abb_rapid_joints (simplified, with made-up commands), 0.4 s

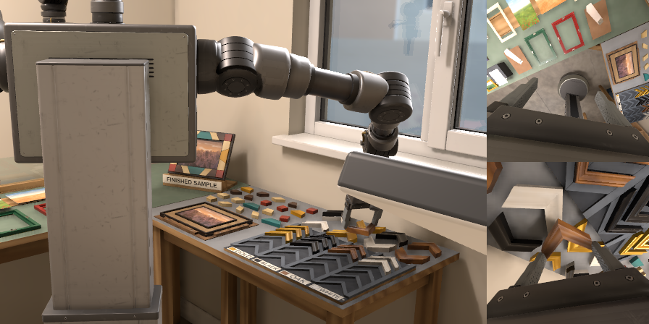R joints 44 78 -82 75 -30 6 78, 432 -663 50, 37 5 -93, -17 99 -1, 87. L joints 134 15 -133 76 -74 48 142, 587 235 498, 0 0 -100, 0 -100 0, 110. Torso joints 855. Base. Camera -1146 -184 619, 97 -8 -23, -8 -100 2
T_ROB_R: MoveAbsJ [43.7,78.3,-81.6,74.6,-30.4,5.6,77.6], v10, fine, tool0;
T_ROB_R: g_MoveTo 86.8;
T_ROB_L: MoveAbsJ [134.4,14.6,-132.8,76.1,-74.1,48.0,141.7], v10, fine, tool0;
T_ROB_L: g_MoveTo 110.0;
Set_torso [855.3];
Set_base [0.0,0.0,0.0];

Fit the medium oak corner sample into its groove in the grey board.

T_ROB_R: MoveAbsJ [46.0,81.5,-87.8,77.9,-38.3,21.8,27.8], v300, fine, tool0;
T_ROB_R: g_MoveTo 76.8;
T_ROB_L: MoveAbsJ [134.3,14.6,-132.8,76.1,-74.1,48.0,141.7], v10, fine, tool0;
Set_base [-0.3,0.0,0.0];
